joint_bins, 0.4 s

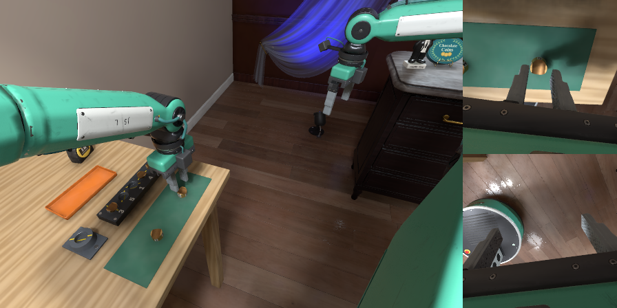R joints 15 111 -16 117 108 -80 20, 408 -523 146, 0 0 -100, 0 -100 0, 110. L joints 113 5 -122 89 -64 63 86, 576 -40 50, 0 0 -100, 27 -96 0, 30. Torso joints 513. Camera 194 144 502, 53 -52 -67, -71 -70 -1

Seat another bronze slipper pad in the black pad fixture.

128 128 128 128 128 128 128 255 127 127 126 130 126 125 136 69 128
